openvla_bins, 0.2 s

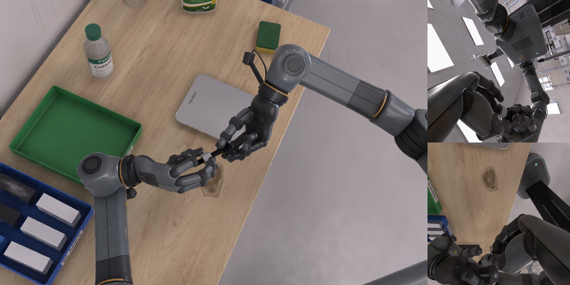R 19 9 1064, -78 57 -27, 22 66 72, 7, tips 17 37 123, 25 61 124, 6 61 123, -14 43 57. L -21 35 1050, 83 -47 30, -52 -47 72, 35, tips 17 -21 123, 26 -72 125, 6 -73 124, -13 -40 66. Camera 1223, 8 -44 -89

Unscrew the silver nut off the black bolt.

128 129 129 59 167 102 1 128 128 128 128 128 128 128 128 128 128 128 128 128 128 128 197 90 153 94 128 128 128 128 128 128 128 128 128 128 128 128
